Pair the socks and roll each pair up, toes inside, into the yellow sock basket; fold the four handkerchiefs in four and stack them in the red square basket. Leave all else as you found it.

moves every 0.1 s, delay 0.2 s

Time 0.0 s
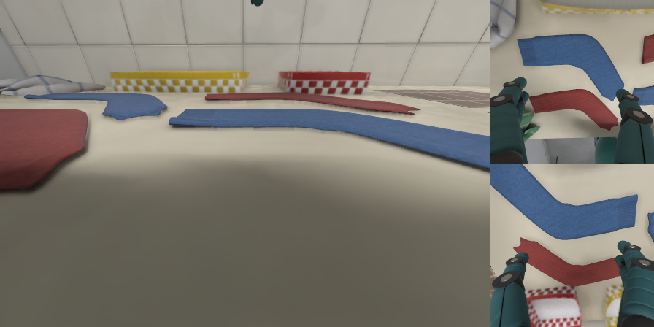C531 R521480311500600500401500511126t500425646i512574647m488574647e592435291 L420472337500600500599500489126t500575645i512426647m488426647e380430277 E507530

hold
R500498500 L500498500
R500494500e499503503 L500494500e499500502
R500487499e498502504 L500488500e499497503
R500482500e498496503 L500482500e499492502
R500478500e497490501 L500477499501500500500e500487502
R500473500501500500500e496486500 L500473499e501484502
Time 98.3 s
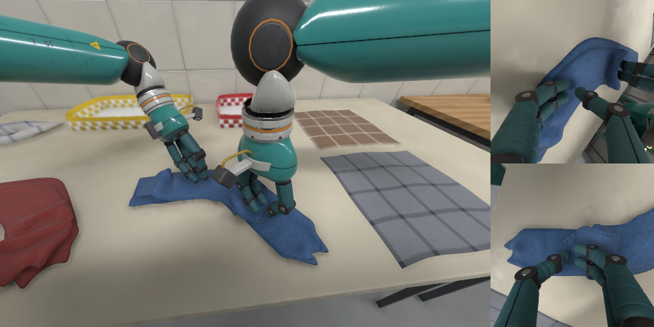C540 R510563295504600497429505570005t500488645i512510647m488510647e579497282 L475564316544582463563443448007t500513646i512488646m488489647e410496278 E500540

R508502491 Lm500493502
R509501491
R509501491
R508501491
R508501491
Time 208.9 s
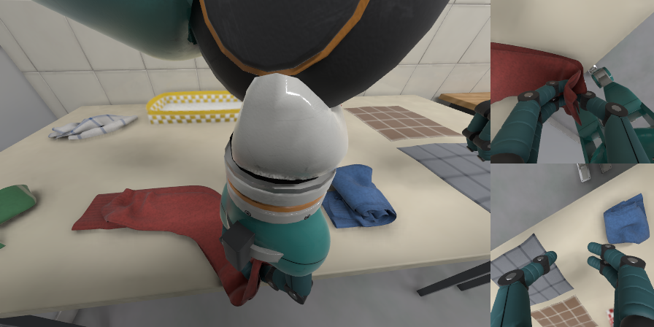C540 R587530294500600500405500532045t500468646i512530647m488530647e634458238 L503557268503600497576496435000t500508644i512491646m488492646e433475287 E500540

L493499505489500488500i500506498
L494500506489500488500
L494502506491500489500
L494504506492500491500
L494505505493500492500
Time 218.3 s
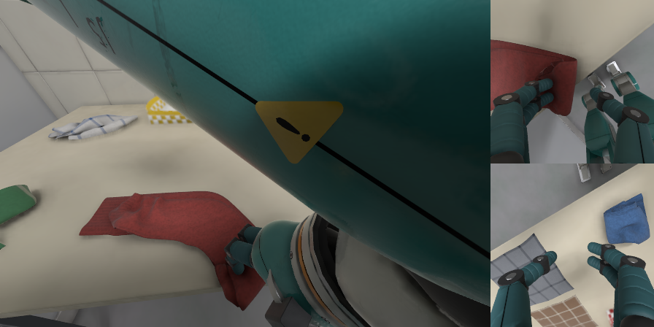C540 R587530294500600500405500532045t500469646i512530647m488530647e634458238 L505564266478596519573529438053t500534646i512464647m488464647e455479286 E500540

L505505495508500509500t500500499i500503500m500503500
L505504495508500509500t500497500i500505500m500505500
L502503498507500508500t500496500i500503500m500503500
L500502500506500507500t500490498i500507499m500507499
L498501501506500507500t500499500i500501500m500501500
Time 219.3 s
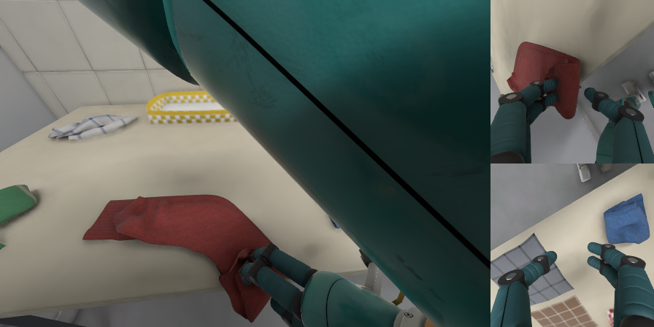C540 R587530294500600500405500532045t500468646i512530647m488530647e634458238 L506566265450575543557566451038t500526645i512472646m488472646e481484275 E500540

Lt500499500i500501500m500501500
L500500500501500501500t500492498i500506499m500506499
Lt500499500i500502500m500501500
Lt500501500m500501500
Lt500504501
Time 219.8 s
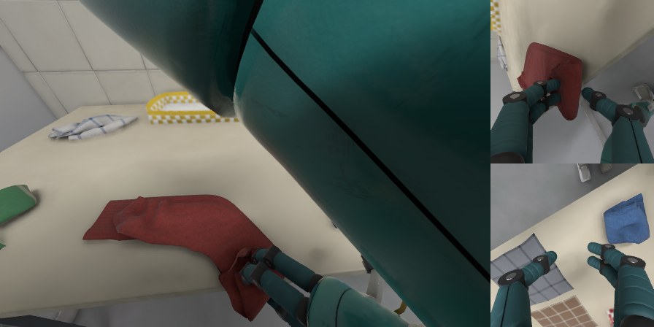C540 R587530294500600500405500532045t500469646i512530647m488530647e634458238 L506566266445569547552573455028t500521645i512476646m488477646e485485271 E500540

L500500500499500499500t500499500m500501500
L499499500497500497500t500494499i500504499m500504499e497493505
L499497501496500495500t500499500i500502500m500501500
L499495501495500494500t500495499i500506499m500505499
L499495500494500494500t500499501i500501501m500501501
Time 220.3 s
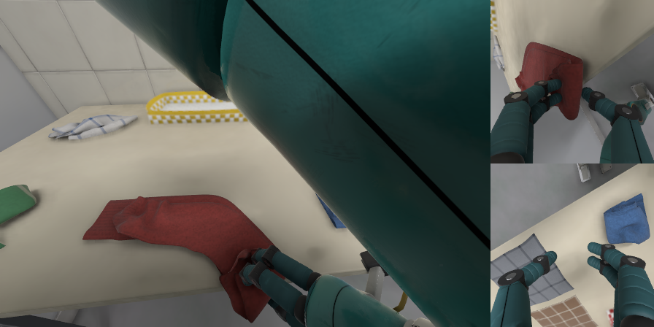C540 R587530294500600500405500532045t500469646i512530647m488530647e634458238 L505566266447571546554570454026t500520645i512477646m488478646e485484272 E500540

L500496500495500494500t500497501i500504501m500504501
L500496501495500495500t500498501i500504501m500504501
L499496501495500494500t500497499i500503499m500503499
L498496501494500493500t500488496i500510497m500510497
L499496501493500492500t500481491i500515494m500515494
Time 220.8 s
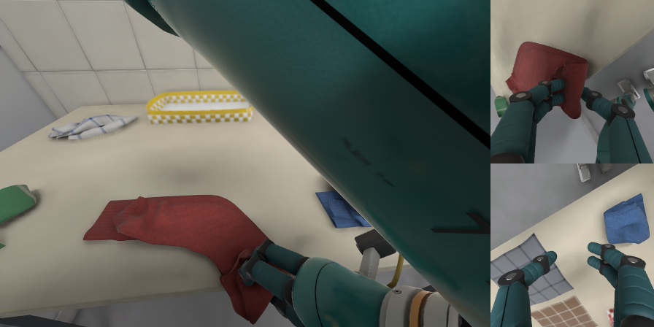C540 R587530294500600500405500532045t500469646i512530647m488530647e634458238 L506564266455581538561559447019t500517646i512482647m488482647e478480277 E500540

L499496501492500492500t500481491i500515494m500515494
L498496501493500493500t500486493i500512495m500512495
L499497501495500495500t500488494i500511496m500511496
Lt500488495i500510497m500510497
L500500500t500489495m500509497
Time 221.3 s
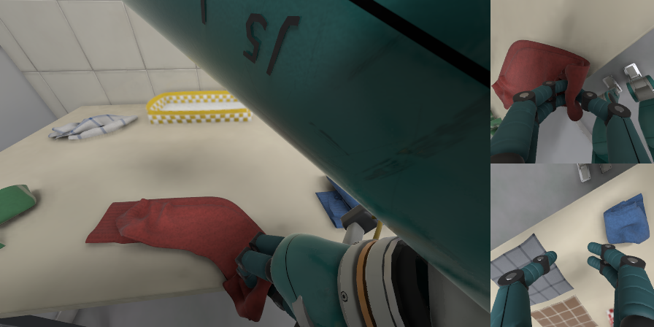C540 R587530294500600500405500532045t500469646i512530647m488530647e634458238 L505562266467590528568543441004t500509642i512488645m488488645e467476283 E500540

Li500509497
Lt500490496i500508497m500508497
Lt500491496
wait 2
L500498501498500497500
L499496502493500492500
L498494502490500489500
L497494502489499488500
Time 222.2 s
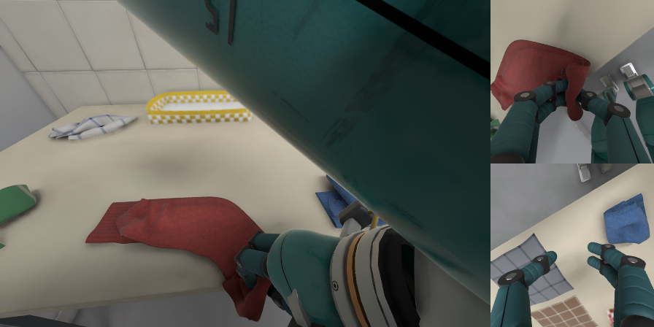C540 R587530294500600500405500532045t500468646i512530647m488530647e634458238 L505561266470592526570540440004t500509643i512488645m488488645e464476284 E500540

L498494503489499488500
L497494503489500488500
L496495503489500487500
L496496504488500487500
L495497505488500487500t500490496
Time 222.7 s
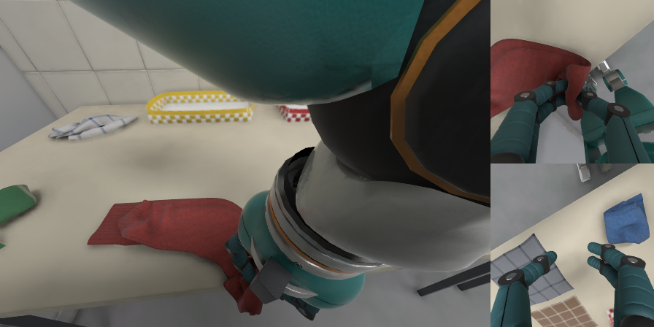C540 R587530294500600500405500532045t500468646i512530647m488530647e634458238 L504558267490599508576512436004t500510643i512488645m488489645e445475288 E500540

L494497506488500487500
L494497506488500486500
L494498507489500486500
L494499507489500487500t500489495
L493499506488500487500
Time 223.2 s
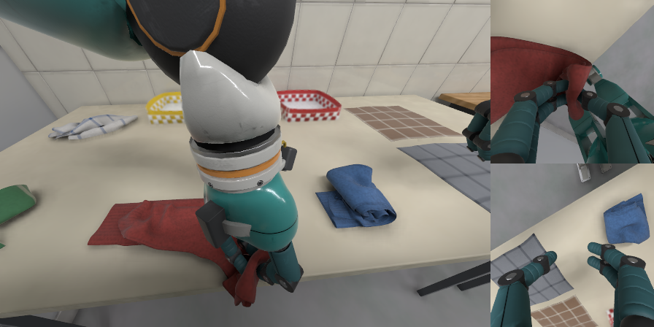C540 R587530294500600500405500532045t500469646i512530647m488530647e634458238 L502556269515598487575480437004t500510644i512489645m488489645e423478285 E500540

L493500506489500487500
L493502507490500488500
L493504507490500489500
L494505507490500489500
L494505507491500489500
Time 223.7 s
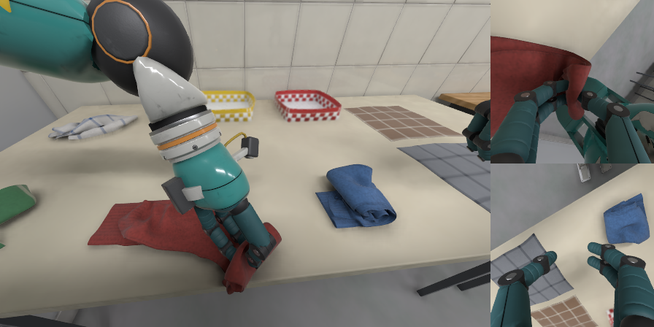C540 R587530294500600500405500532045t500468646i512530647m488530647e634458238 L499556272537587468566451443004t500510644i512489645m488489645e407484278 E500540

L493506507491500489500
L493506506491500489500
L493506506491500489500
L495504505493500492500
L498502502496500496500
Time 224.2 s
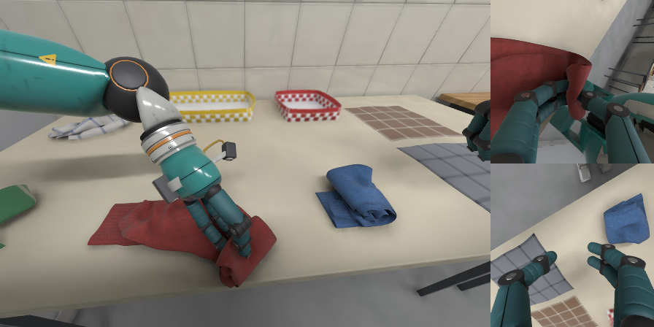C540 R587530294500600500405500532045t500468646i512530647m488530647e634458238 L495559275554571454554430454004t500510644i512489645m488489645e401494272 E500540

hold
hold
hold
hold
hold
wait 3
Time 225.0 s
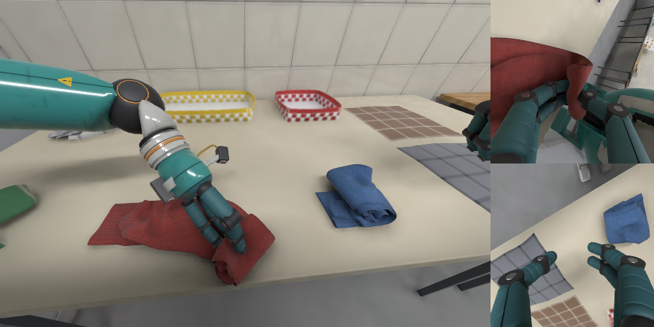C540 R587530294500600500405500532045t500468646i512530647m488530647e634458238 L494559277559564450549423459004t500510644i512489645m488489645e400498269 E500540

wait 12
L499501501502500502500
L498501502503500504500
L497501502504500505500
L498501502504500505500e500488505
L499501501506500507500
L499500500508500509500
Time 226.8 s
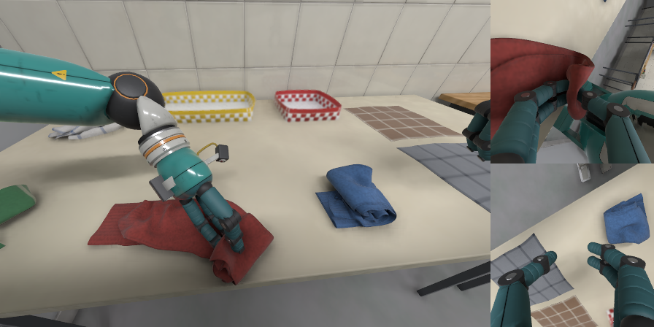C540 R587530294500600500405500532045t500468646i512530647m488530647e634458238 L493560277555569453553428455004t500510644i512489645m488489645e400496270 E500540

L499500500508500509500
L500499501507500508500
L500500500507500508500
L500500500507500508500t500490496i500507498m500507498
L500500500508500509500t500491496i500506498m500506498
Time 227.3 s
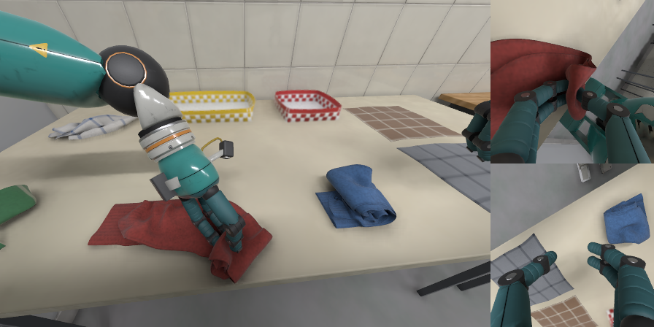C540 R587530294500600500405500532045t500468646i512530647m488530647e634458238 L493560278544582463563443447004t500510644i512489645m488489645e402488274 E500540

L499499500508500510500t500492496i500506498m500505498
L499499501507500508500t500495498i500504499m500503499
L498500501506500507500t500503500i500498500m500498500
L498500501506500507500t500508501i500494501m500494501
L498500502505500506500t500508501
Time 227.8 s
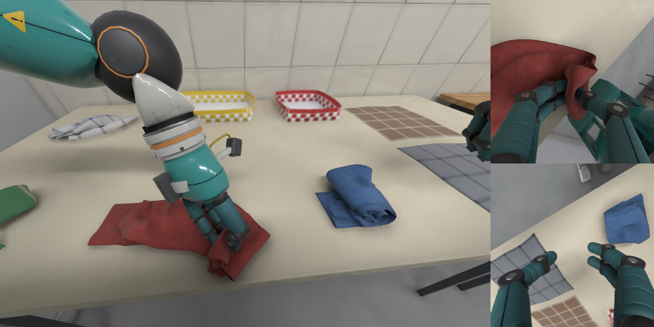C540 R587530294500600500405500532045t500468646i512530647m488530647e634458238 L492560278530592475570461441005t500510644i512488646m488488646e406482279 E500540

L498500502505501506500t500512501i500492501m500492501
L497500502505501506500t500506500i500496500m500496500
L497500501505500506500t500506500i500494500m500494500
L498500501505500506500
L498500502506500506500t500505500i500494500m500494500
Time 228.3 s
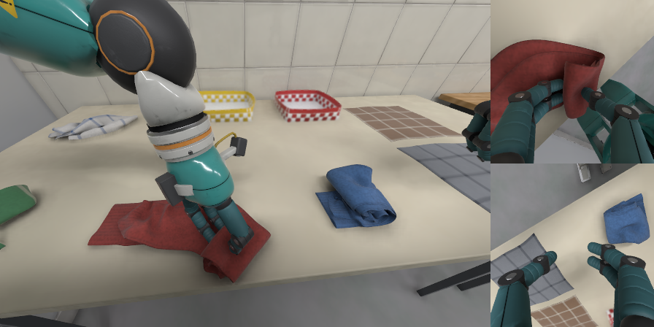C540 R587530294500600500405500532045t500468646i512530647m488530647e634458238 L490561280519597484574475437025t500522645i512480647m488480646e410478281 E500540

L499499502506500506500
L501493500505500506500t500505500i500494500m500494500
L504487497505500506500
L505482496507500507500t500505500i500495500m500495500
L506480495507500508500t500504500i500496500m500496500
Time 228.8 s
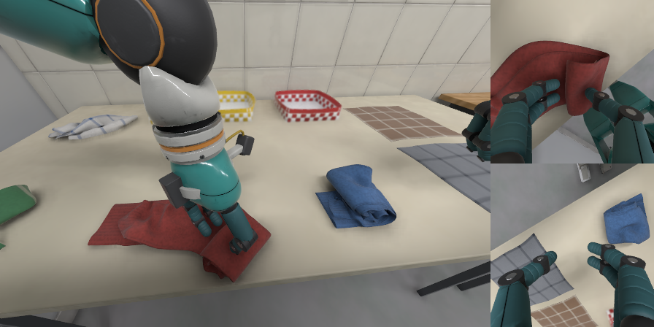C540 R587530294500600500405500532045t500468646i512530647m488530647e634458238 L490559280508599493576490436039t500528645i512473647m488473646e415475284 E500540

L506481495506500508500t500504500i500496500m500496500
L505484495505500507500
L503491497503500504500
L501497499
hold
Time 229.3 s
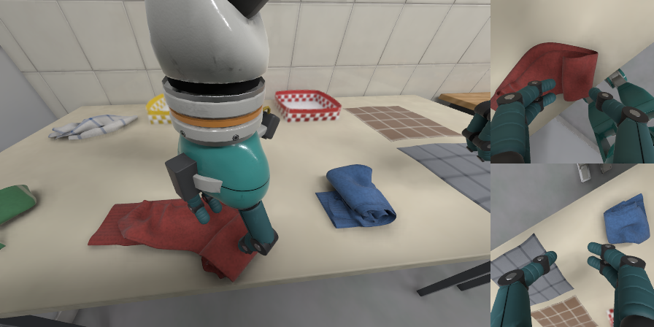C540 R587530294500600500405500532045t500469646i512530647m488530647e634458238 L493549278495600505576507435049t500533645i512468647m488468646e425467287 E500540

hold
L504504498502500502500
L508509496504500505500
L510511494505500506500
L509511494506500506500
L508510495506500506500
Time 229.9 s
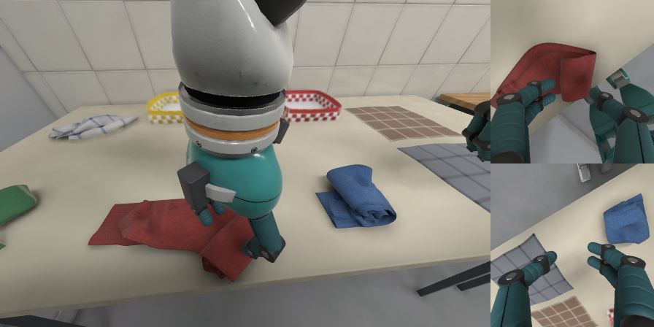C540 R587530294500600500405500532045t500468646i512530647m488530647e634458238 L494551277491599507576511436050t500534645i512467647m488467646e431468288 E500540

L507510496505500505500
L505509498
L503509498
L501509499499500499500
L500508500
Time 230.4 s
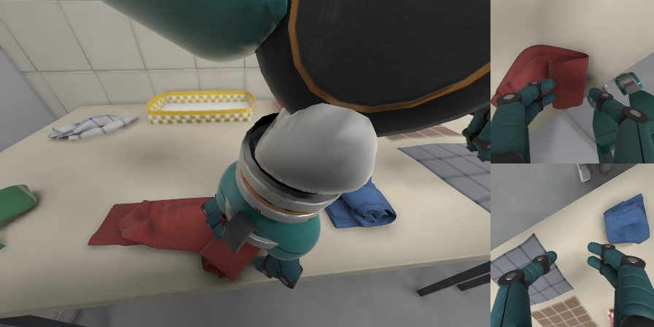C540 R587530294500600500405500532045t500468646i512530647m488530647e634458238 L498556275482597516574524437050t500534645i512467647m488467646e443471288 E500540

L500507501499500499500
L500507500
L500505500
hold
hold
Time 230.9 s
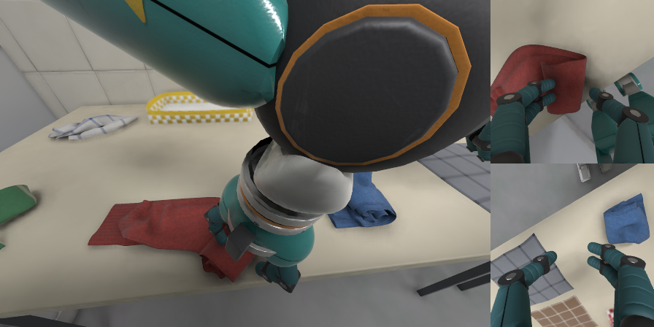C540 R587530294500600500405500532045t500468646i512530647m488530647e634458238 L498560275484598514574522437050t500534645i512467647m488467646e443474288 E500540

hold
hold
hold
L500501500
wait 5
L499501500499500500500t500498500i500502500m500501500
L499502500t500494499i500505499m500504499
L499502501501500501500t500499500i500501500m500501500
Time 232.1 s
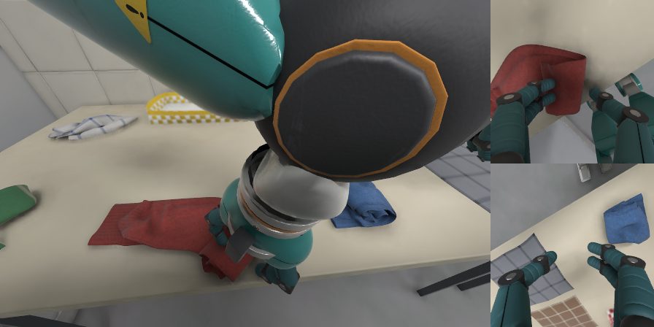C540 R587530294500600500405500532045t500468646i512530647m488530647e634458238 L498561275484598514574522437050t500534645i512467647m488467646e443474288 E500540

L499501501502500502500t500495499i500504499m500504499
L499500501503500503500t500498501i500503501m500502501
L499500501503500503500t500498500i500501500m500501500
L499500501503500503500t500494499i500505500m500505500
L498500502503500503500t500496500i500505500m500505500
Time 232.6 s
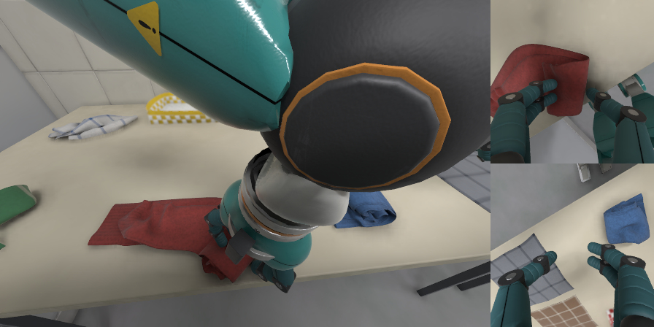C540 R587530294500600500405500532045t500468646i512530647m488530647e634458238 L498562275481597516574525437041t500529645i512471646m488470646e445475288 E500540

L498500502503500504500
L499501501503500504500t500497501i500504500m500504500
L499501501503500503500i500504500m500504500
L499500501503500503500t500496500i500505500m500504500
L498500501503500503500m500504500
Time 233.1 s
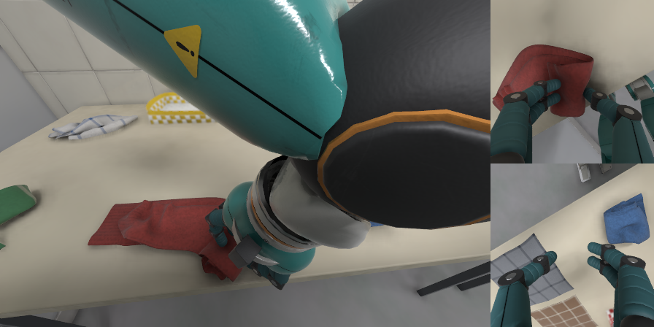C540 R587530294500600500405500532045t500468646i512530647m488530647e634458238 L497562276475594521572533439031t500524645i512476646m488475646e449474287 E500540

L499501501503500503500t500496500i500505500m500504500
L499501501503500504500m500504500
L499500501502500504500t500499500i500501500m500501500
L499500501t500494498i500505498m500505499
L500500500501500500500t500489496i500510497m500509497
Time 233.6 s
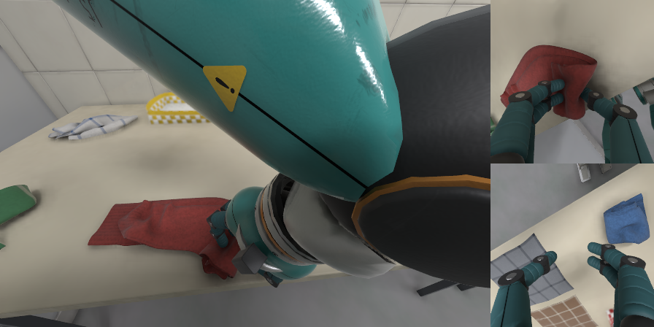C540 R587530294500600500405500532045t500468646i512530647m488530647e634458238 L496562277469592526570540441021t500519645i512481647m488480646e453474287 E500540

Lt500487495i500511497m500510497
L500500500t500490496i500509497m500508497
Lt500494498i500506498m500506499
Lt500492497i500508497m500507498
Lt500491497m500508498
L500500500499499499500t500490496i500509497
L498496501494498494500m500508497
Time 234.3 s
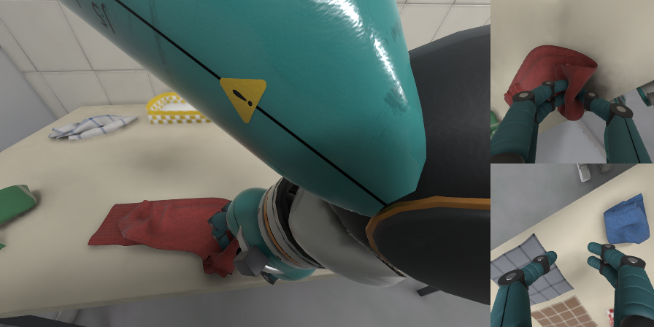C540 R587530294500600500405500532045t500468646i512530647m488530647e634458238 L496562277468591528569542441008t500512643i512487645m488487645e454474287 E500540

L496492502490498489500t500490496i500510497
L496489504489498486500
L496489503488497486500m500508497
L495490503488497486500t500489495
L495491504489497487500m500508497
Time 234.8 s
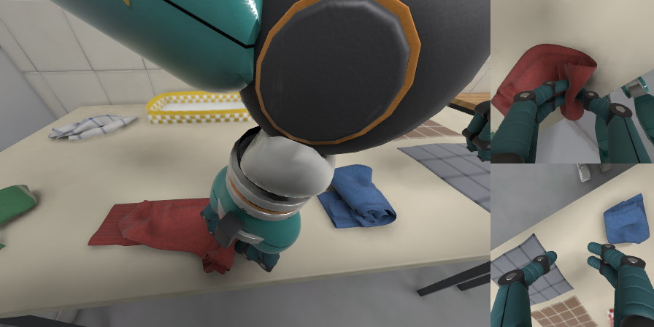C540 R587530294500600500405500532045t500469646i512530647m488530647e634458238 L495558278483597514576522439008t500512644i512488646m488487645e442472288 E500540

L495493504492496489500
L496496503495495491500
L496498503496495492500
L496497504496494492500
L495497504495494492500
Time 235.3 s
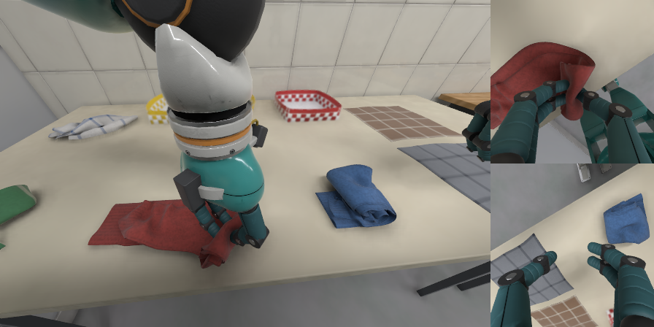C540 R587530294500600500405500532045t500468646i512530647m488530647e634458238 L493555279503600499583497444007t500512644i512488645m488488645e422472286 E500540

L494498503495495492500
L494498504496495492500
L495498503496495492500
L495498503496494492500
L494499504496494492500
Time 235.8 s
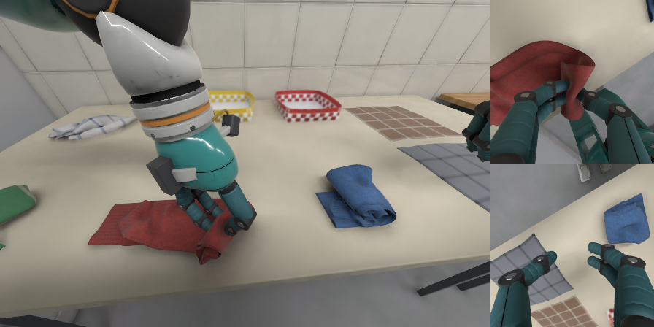C540 R587530294500600500405500532045t500468646i512530647m488530647e634458238 L490553281518598492586480453007t500512644i512488645m488488645e410473282 E500540

L495498504496495492500
L495498504496495492500
L495499503495494492500
L494499503495494492500
L494499503496495492500
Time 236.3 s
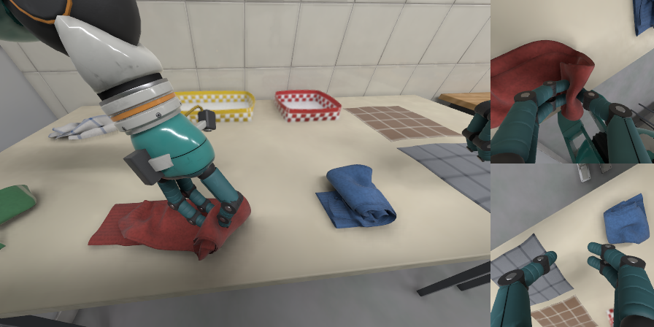C540 R587530294500600500405500532045t500468646i512530647m488530647e634458238 L488552283533594488586465464007t500512644i512488645m488488645e400476276 E500540

L494500504496494492500
L493502504497493490500
L491504504497492487500
L489505504498491486500
L489506505498490487500
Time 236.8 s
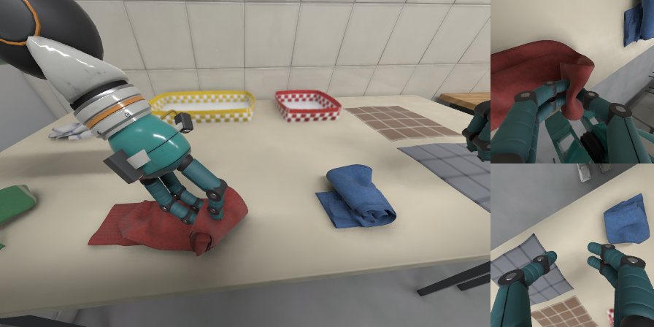C540 R587530294500600500405500532045t500468646i512530647m488530647e634458238 L485552284550586486582448477007t500512644i512489645m488488645e390479269 E500540

L490506505498491487500
L490507504498491487500
L489507504498491487500
L489507504498490486500
L490507504498490486500
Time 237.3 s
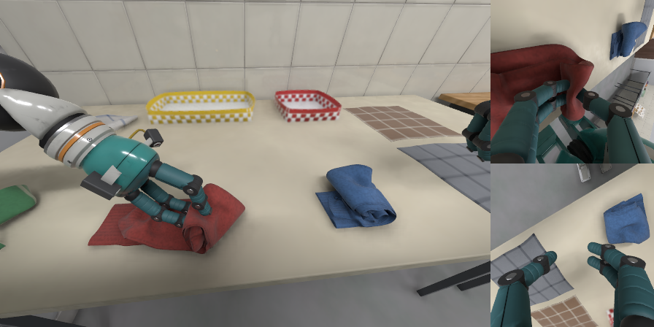C540 R587530294500600500405500532045t500468646i512530647m488530647e634458238 L479555287571570494570429492007t500512644i512489645m488488645e379486257 E500540

L491507504499491488500e492517477
L494504503499495493500e496510487
hold
hold
hold
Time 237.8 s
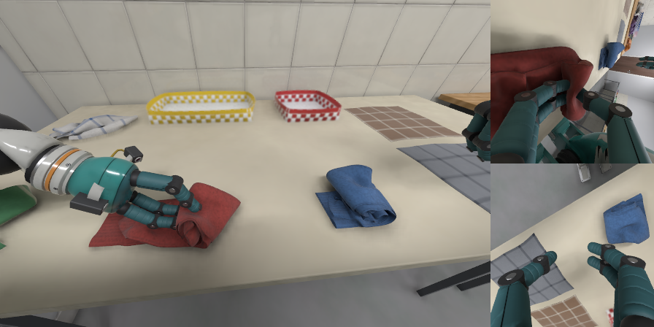C540 R587530294500600500405500532045t500468646i512530647m488530647e634458238 L475558289583556503556417502007t500512644i512489645m488488645e374494245 E500540

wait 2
L502502500
L503504500500499500500
L503504500
L502504500500499500500
L501503500500499503500
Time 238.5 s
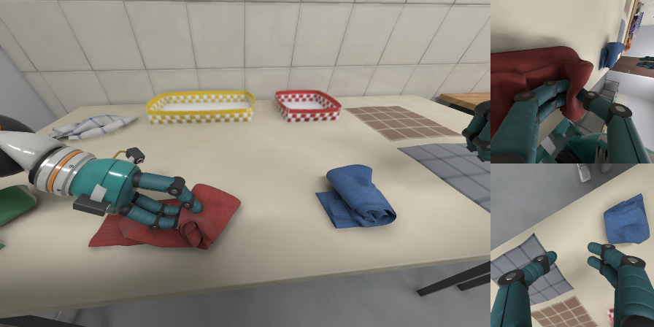C540 R587530294500600500405500532045t500468646i512530647m488530647e634458238 L476559289583556503556417503007t500512644i512489645m488488645e375495245 E500540

L498501500500499507500
L497499500500500509500
L497499500500500510500t500490496i500507497m500506498
L497500500499500509500t500492497i500505498m500505499
L497499500499500508500t500493497m500504499
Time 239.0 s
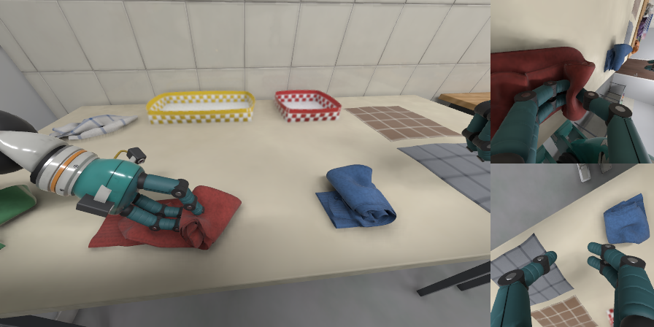C540 R587530294500600500405500532045t500468646i512530647m488530647e634458238 L476560289578562504562422504007t500512644i512489645m488488645e375490249 E500540

L497500499499500508500t500496498i500503499m500502499
L498499500500500509500t500503500i500497500m500498500
L498499500500500511500t500507501i500494501m500495501
L498499499499501512500t500508502i500493501m500494501
L497500500499501514500t500508502i500493501m500494501
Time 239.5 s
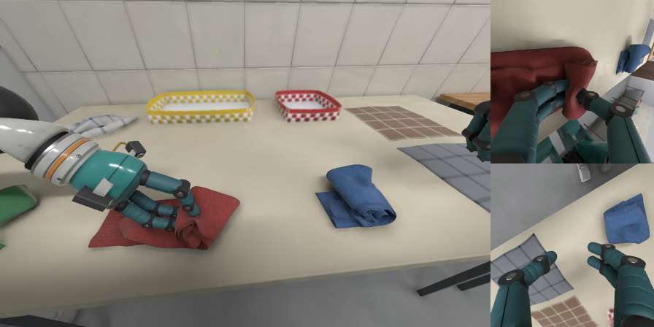C540 R587530294500600500405500532045t500469646i512530647m488530647e634458238 L474560289567574503574433505009t500513644i512488646m488487645e377482255 E500540

L497499500499500514500t500506501i500494501m500495501
L497499500500500515500t500503500i500496500m500496500
L498499500500500515500t500503500i500496500m500496500
L498499500499500514500e515491517
L497499500499500513500t500503500i500497500m500496500
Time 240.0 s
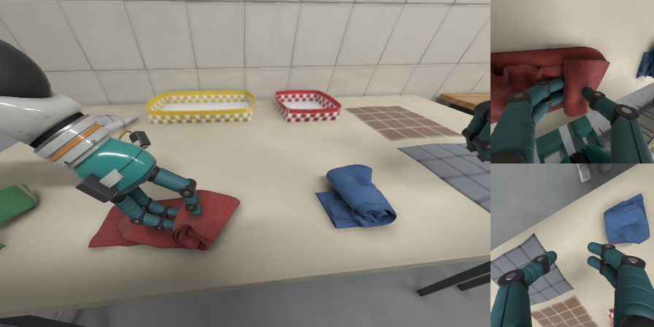C540 R587530294500600500405500532045t500468646i512530647m488530647e634458238 L472560288547588502588453505027t500523646i512479647m488479647e382477262 E500540

L498500500500500511500t500503500i500497500
L499500499500500509500
L499500500499500505500
hold
hold
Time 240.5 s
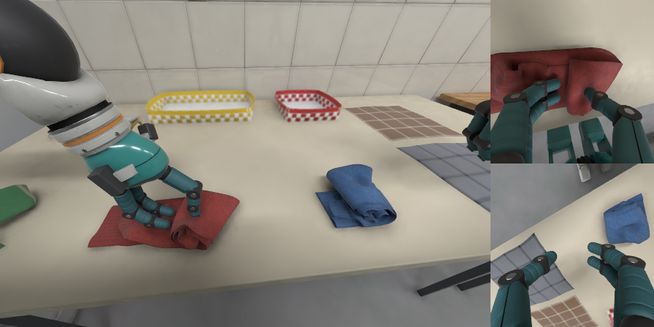C540 R587529294500600500405500532045t500469646i512530647m488530647e634457238 L470559288527596501596473505035t500527646i512475647m488475647e389473270 E500540

hold
L501494500500500504500t500503500i500497500m500497500
L502487500500500508500i500496500m500496500
L503481500500500510500t500505500i500495500m500494500
L503479499500500512500t500503500i500497500m500497500
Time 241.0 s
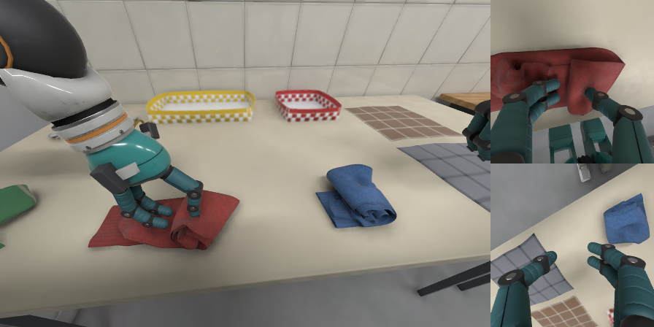C540 R587529294500600500405500532045t500468646i512530647m488530647e634458238 L470558289523597501597477506037t500528646i512474647m488474647e391472271 E500540

L504478499499500512500t500506500i500495500m500495500
L504479500499500512500t500503500i500497500m500497500
L503481501500500511500t500506500i500494500m500494500
L503485500500500509500
L502491500499500505500
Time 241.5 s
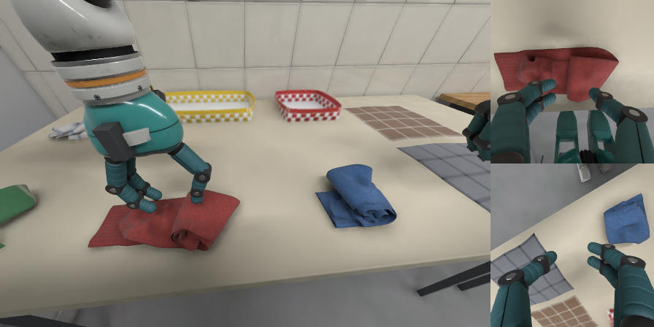C540 R587529294500600500405500532045t500468646i512530647m488530647e634458238 L472547288503600500600497506050t500534646i512467647m488467647e400465278 E500540

hold
L499500500
hold
L501501500500500501500t500502500i500498500m500498500
L508507500500500503500
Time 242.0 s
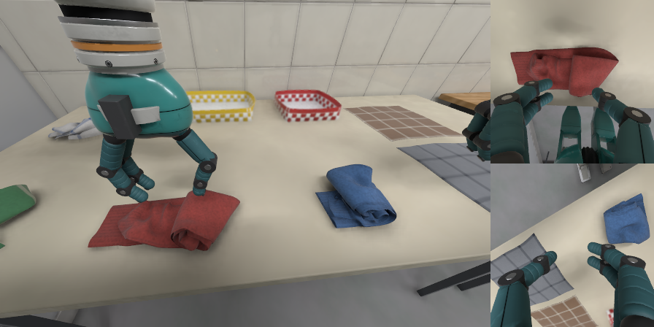C540 R587530294500600500405500532045t500469646i512530647m488530647e634458238 L472543289495600499600505506058t500538646i512463647m488463647e405462280 E500540

L515513500500500505500t500503500i500496500m500497500
L519516501500500506500i500497500
L519515501500500506500t500503500i500496500m500496500e533507511
L517515501500500506500m500497500
L514514501500500506500
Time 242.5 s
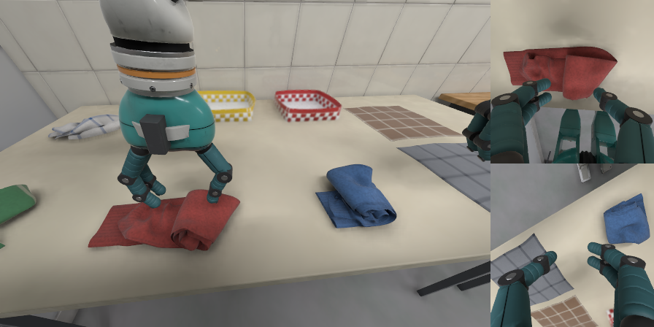C540 R587530294500600500405500532045t500469646i512530647m488530647e634458238 L477548289489599499599511506063t500541646i512460647m488461647e414465284 E500540

L511514500500500504500
L507513500
L503512500500500501500
L501512500
L501512500501500501500
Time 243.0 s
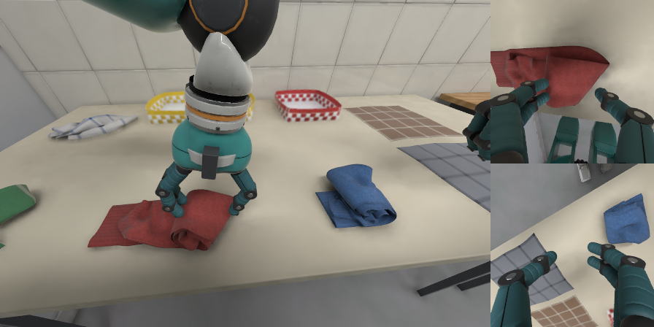C540 R587529294500600500405500532045t500468646i512530647m488530647e634457238 L484555289480598498598520506068t500543646i512458647m488458647e427469287 E500540

L501511500501500501500t500498500i500503500m500503500
L499506500500500502500t500496500
L498502501500500503500t500497500m500503500
L497500500500500504500
L497500499500500504500t500492498i500507499m500507499
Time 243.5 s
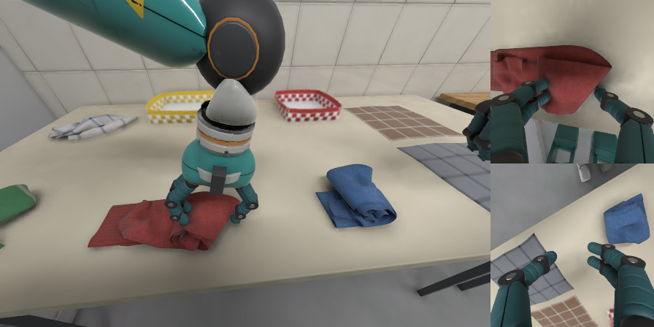C540 R587529294500600500405500532045t500468646i512530647m488530647e634457238 L484561289478597498597522506065t500541646i512459647m488460647e429473287 E500540

L497500500500500504500t500486497i500511498m500511498
L497500500500500504500t500483497i500513498m500513498
L497500500500500504500t500485497i500513498m500512498
L497501500500500503500t500488498i500512499m500511499
L498501500499500503500t500492498i500509499m500510499
